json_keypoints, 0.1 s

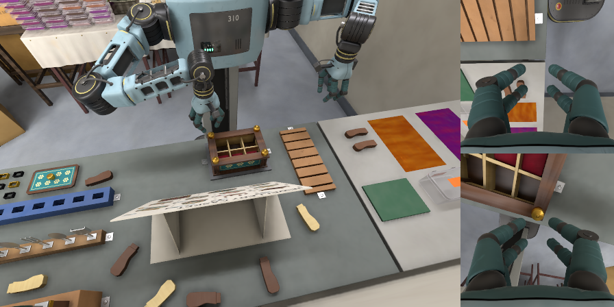R 317 -93 129, 0 0 -100, 29 -96 0, 32, tips 18 -24 131, 19 24 131, -19 24 131, -19 -24 131. L 310 341 180, 1 0 -100, -100 4 -1, 32, tips 19 24 131, 19 -25 132, -19 -23 131, -19 24 131. Base. Camera 840 -119 691, -56 11 -82, 20 98 -1
{"right": {"points": [317.1, -93.4, 248.8, 309.6, -68.5, 128.9, 324.8, -118.2, 128.8], "thumb": [18.4, -24.2, 131.2], "index": [18.6, 24.1, 131.3], "middle": [-18.6, 23.6, 131.1], "ring": [-18.6, -23.7, 130.9]}, "left": {"points": [309.9, 341.3, 300.1, 284.5, 342.3, 179.9, 336.5, 340.2, 180.2], "thumb": [18.8, 23.8, 130.7], "index": [18.6, -24.5, 131.5], "middle": [-18.6, -23.4, 130.7], "ring": [-18.6, 23.9, 130.7]}, "base": [0.0, 0.0, 0.000]}

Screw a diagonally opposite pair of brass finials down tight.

{"right": {"points": [316.4, -93.1, 251.0, 307.7, -69.2, 131.0, 325.1, -117.1, 131.0], "thumb": [18.4, -23.2, 131.2], "index": [18.6, 24.8, 131.4], "middle": [-18.6, 23.7, 131.2], "ring": [-18.6, -24.1, 130.6]}, "left": {"points": [311.7, 338.3, 299.9, 287.3, 338.0, 179.8, 337.1, 338.6, 180.0], "index": [18.6, -23.1, 131.0], "middle": [-18.6, -23.3, 130.7], "ring": [-18.6, 23.5, 130.8]}, "base": [0.2, -0.1, 0.000]}
